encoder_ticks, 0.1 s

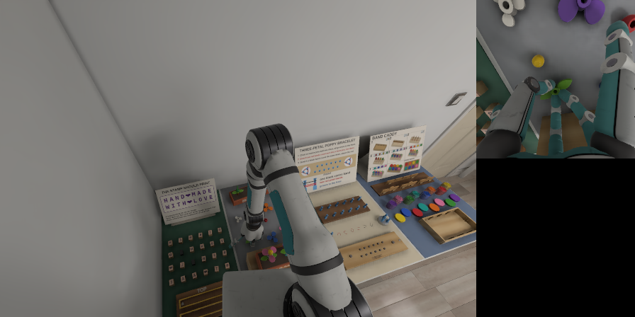R joints -16 58 123 7 -1 151, 402 98 25, 0 0 -100, -80 -60 1, 12, tips 0 -15 147, 105 -34 136, 7 11 147, -7 11 146, -104 -33 137. Torso joints 824. Base. Camera 23 184 1009, 69 -4 -72, -5 -100 0
1867,2710,3442,2133,2042,3768,12,0,-15,147,105,-34,136,7,11,147,-7,11,146,-104,-33,137,824,0,0,2048

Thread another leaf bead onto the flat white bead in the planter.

1876,2678,3450,2093,2066,3728,0,0,-10,145,101,-33,139,6,8,145,-6,8,144,-101,-32,139,824,0,0,2048
